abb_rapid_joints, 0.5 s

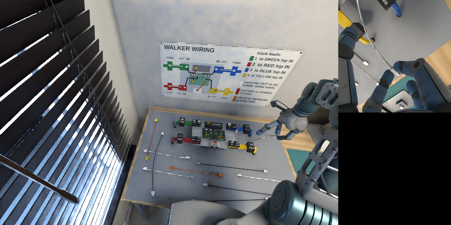R joints 54 -35 26 100 0 53 66, 541 -261 164, 1 0 -100, 10 -99 0, 122, tips 0 -94 157, 11 0 158, 0 47 157, -14 0 160. Torso joints 577. Base. Camera 17 178 805, 65 13 -75, 19 -98 0
MoveAbsJ [53.9,-35.5,26.4,99.8,-0.2,53.3,65.7], vmax, fine, tool0;
g_MoveTo 121.6;
Set_thumb [0.0,-93.5,157.3];
Set_index [10.5,0.0,158.1];
Set_middle [0.0,47.1,157.4];
Set_ring [-14.2,0.0,160.3];
Set_torso [577.3];
Set_base [0.0,0.0,0.0];

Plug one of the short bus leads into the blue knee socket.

MoveAbsJ [52.7,-34.6,20.3,86.0,0.9,73.6,55.6], vmax, fine, tool0;
g_MoveTo 121.9;
Set_thumb [0.0,-93.1,157.5];
Set_index [1.6,0.0,153.2];
Set_middle [0.0,46.8,157.3];
Set_ring [-8.2,0.0,158.3];
